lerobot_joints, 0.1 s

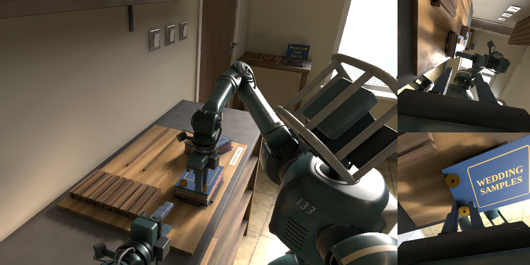R joints 146 42 -122 123 -52 78 98, 334 -156 78, 1 1 -100, -53 -85 -1, 22. L joints 92 42 -86 87 -11 71 9, 433 38 137, -41 -90 -17, -7 -16 99, 50. Torso joints 221. Base. Camera 418 540 625, -9 -88 -47, -100 8 4
{"right_j1.pos": 146.3, "right_j2.pos": 41.5, "right_j3.pos": -122.2, "right_j4.pos": 123.0, "right_j5.pos": -51.6, "right_j6.pos": 78.0, "right_j7.pos": 97.6, "right_grip.pos": 20, "left_j1.pos": 92.2, "left_j2.pos": 42.2, "left_j3.pos": -86.4, "left_j4.pos": 87.3, "left_j5.pos": -11.0, "left_j6.pos": 70.7, "left_j7.pos": 9.1, "left_grip.pos": 46, "t1.pos": 221.0, "forward.pos": 0.0, "left.pos": 0.0, "turn_left.pos": 0.0}

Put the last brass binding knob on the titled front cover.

{"right_j1.pos": 147.3, "right_j2.pos": 41.7, "right_j3.pos": -123.1, "right_j4.pos": 123.4, "right_j5.pos": -50.5, "right_j6.pos": 78.2, "right_j7.pos": 125.0, "right_grip.pos": 15, "left_j1.pos": 92.3, "left_j2.pos": 42.2, "left_j3.pos": -86.4, "left_j4.pos": 87.4, "left_j5.pos": -11.0, "left_j6.pos": 70.6, "left_j7.pos": 9.3, "left_grip.pos": 46, "t1.pos": 219.9, "forward.pos": 0.0, "left.pos": -0.1, "turn_left.pos": 0.0}
